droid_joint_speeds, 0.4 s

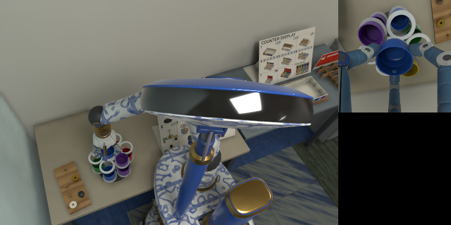R joints -41 13 20 112 -6 56 18, 263 339 260, 1 0 -100, 69 73 0, 49, tips 0 -33 147, 28 16 147, -29 17 147. Torso joints 582. Base. Camera -292 381 1298, 51 -28 -82, -39 -92 7

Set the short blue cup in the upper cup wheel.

[-0.14, 0.21, 0.02, 0.09, -0.12, -0.26, 0.17, 0.76, 0.000, 0.000, 0.000, 0.000, 0.000, 0.000, 0.000, 0.000, 0.000, 0.000, 0.000, 0.000, 0.000]
